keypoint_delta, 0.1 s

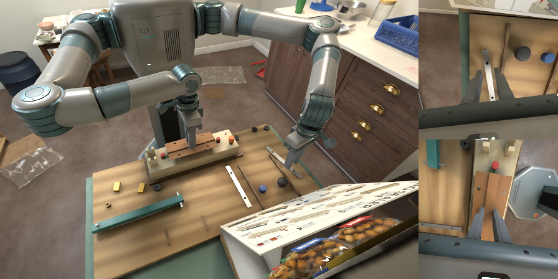R -66 575 517, 0 100 0, -36 0 93, 21. L 309 638 471, 0 100 0, -83 0 -55, 31. Base. Camera 688, 0 73 68, 100 0 0

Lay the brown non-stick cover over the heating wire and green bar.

R500500500492501519507501480 L500502500 B500500500
